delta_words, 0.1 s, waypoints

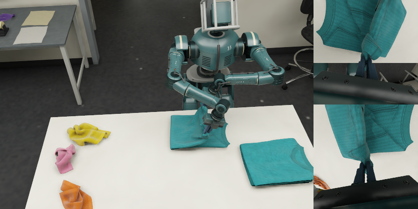R 225 1335 1097, -33 94 0, 94 33 3, 7. L 234 1333 1299, -34 94 -1, -94 -34 -3, 7. Base. Camera 2281, -3 71 70, 100 4 0

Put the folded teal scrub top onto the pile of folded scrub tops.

R right 22 down 33 near 2 tipaway 0 close 3 L right 24 down 34 near 2 tipleft 4 close 3 B500500500
